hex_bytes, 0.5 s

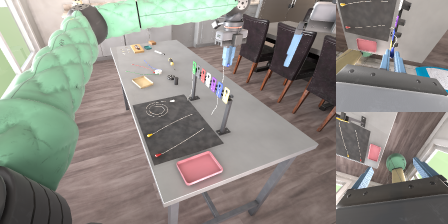R 341 170 377, 0 100 0, 84 0 -54, 110. L 242 292 691, 3 100 -8, 94 0 35, 12. Camera 657, 0 62 78, 100 0 0

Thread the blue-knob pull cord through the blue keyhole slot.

8008018008008008000008268DBADE7F39135B1EBF
